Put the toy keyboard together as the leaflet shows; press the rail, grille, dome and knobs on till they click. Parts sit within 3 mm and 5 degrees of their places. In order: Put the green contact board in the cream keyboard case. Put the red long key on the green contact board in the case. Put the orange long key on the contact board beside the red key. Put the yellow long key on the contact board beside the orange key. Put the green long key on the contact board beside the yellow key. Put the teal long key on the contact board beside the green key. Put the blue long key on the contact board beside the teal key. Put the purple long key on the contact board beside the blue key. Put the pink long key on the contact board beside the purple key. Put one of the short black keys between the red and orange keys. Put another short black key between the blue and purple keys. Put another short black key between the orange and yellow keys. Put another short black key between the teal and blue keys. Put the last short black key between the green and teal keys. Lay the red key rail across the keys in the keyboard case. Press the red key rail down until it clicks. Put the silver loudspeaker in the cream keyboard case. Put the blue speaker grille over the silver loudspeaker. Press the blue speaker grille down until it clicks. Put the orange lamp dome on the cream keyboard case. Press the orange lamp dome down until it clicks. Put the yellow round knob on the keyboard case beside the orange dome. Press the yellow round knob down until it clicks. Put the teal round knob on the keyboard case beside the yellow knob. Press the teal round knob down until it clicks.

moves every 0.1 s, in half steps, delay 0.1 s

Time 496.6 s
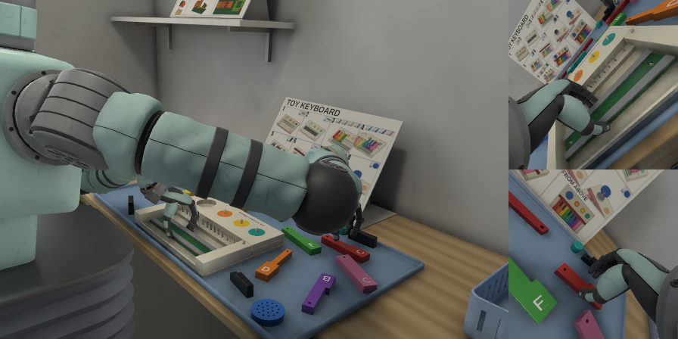C518 R555606464500600500577500564031t512517604i518561605m503561605e525550376 L465611469500600501423501436039t513488605i517436605m503436605e396593502

R496522501497500499500 L497500499
R496524501 L498500501
R496520499t501503500i500498500m500498500 Lt499486498i500507499m501505499
R497512499t501505500i500496500m500496500 Lt500495500i500503500m500502500
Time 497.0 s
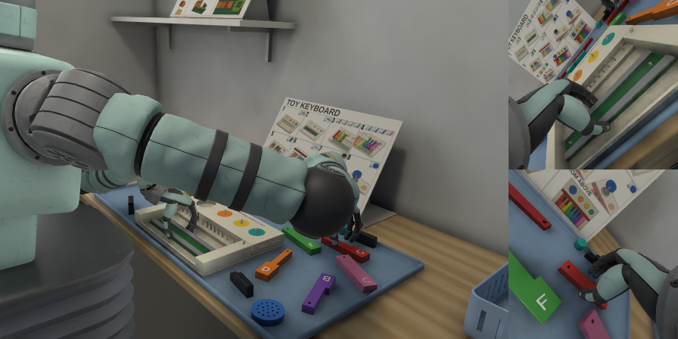C518 R555610464500600499577500564031t512517604i518561605m503561605e524552377 L465611469500600501423501436039t513488605i517436605m503436605e396593503

Rm500496500 Lt500501500i500499500m500499500
Rt500504500i500496500m500496500 Lt500501500i500499500
Rt500503500i500496500m500496500 L497498499500502500500t500502500i500498500m500498500
Rt500503500i500496500m500496500 Lt500502500i500498500m500497500
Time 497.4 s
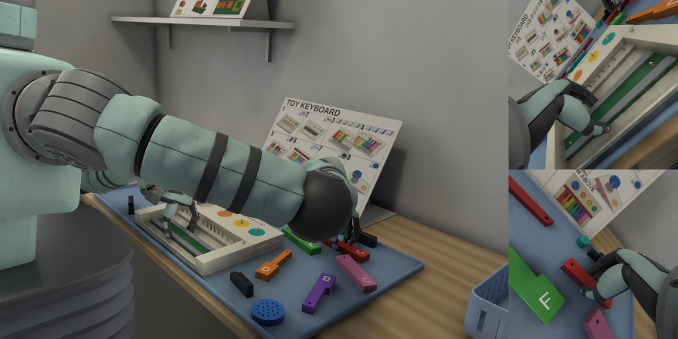C518 R555612464500600499577500564023t513522604i518557605m503557605e524553377 L465611469500600501423501436042t512490605i517435605m503435605e396593503

Rt500503500i500496500m500496500 Lt500504500i500495500m500495500
Rt500499500i500501500m500501500 Lt500503500
Rt500506498i500497499m500499499 Lt500501500
Rt501512497i500493498m500497499
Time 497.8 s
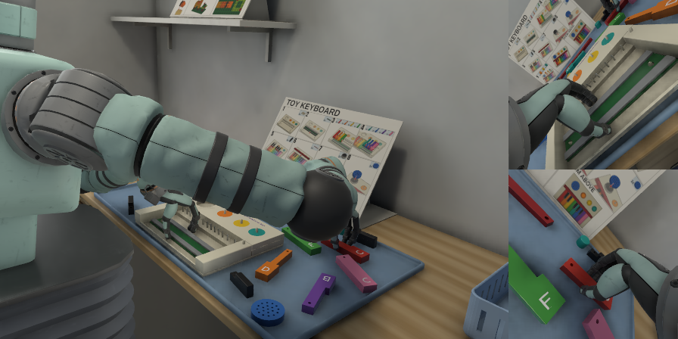C518 R555612464500600499577500564019t513523605i518555605m503555605e524553377 L465611469500600501422500437049t512493605i518431605m503431605e396593503

R497492499t501516495i500490497m500495498 L498496501
R497474499m500495498 L498488501
R496452501500498500500i499490497m500494498 L497480499
R485434505499486503500 L497466499e507506483
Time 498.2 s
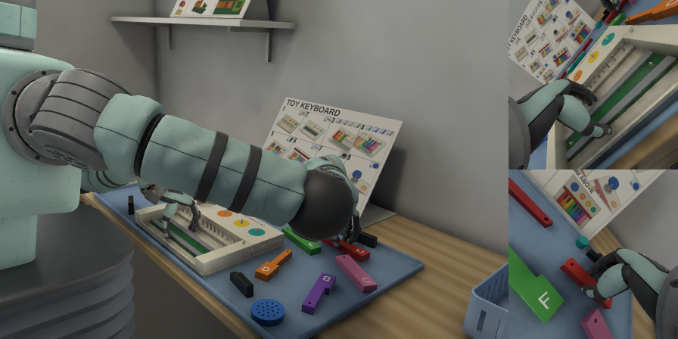C518 R555610464500600499577500564017t513525604i518554605m503555605e524552376 L465610469500600501422500437050t512493605i518430605m503430605e396593503

R473426507494468506500 L498454505502502499500e509506482
R460448512488450508500 L498450530500514500500e503482528
R450474515484436510500 L497456560500526500500t500498500i500503500m500503500e490448590
R445488519484428510500 L497474585500536500500t500492500i500505500m500505500e462422623
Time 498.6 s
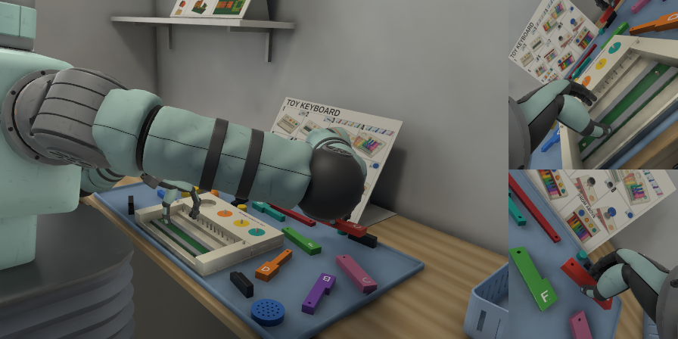C518 R551598465498600496565505576017t513525604i517554605m503554605e526544376 L465603470500600501421501439050t512493605i518430605m503430605e397593502

R441492520484426508500 L496490601498542501500t500491500e432416616
R439490519483426506500 L497494602500546500500t500496500i500505500m500505500
R438490517482424504500 L497494602500548500500t500496500i500505500m500505500
R439492514483426499500 L499496602499546498500t500497500i500503500m500502500
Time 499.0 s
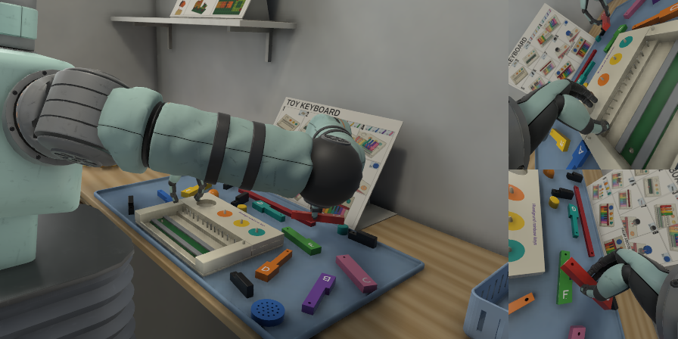C518 R538596469499598480510520597017t513525604i517554605m503554605e527543382 L465599492499600501405500468038t512486605i518434605m503434605e384576526

R439492514486426496500 L499496602499546498500t500498500i500502500m500502500
R439494514488426496500 L499496602500546500500t500496499i500503499m500502499
R441494514488426496500 L499496604500546500500t500499500i500501500m500501500
R441494512489426493500 L501498603499546498500e493474511
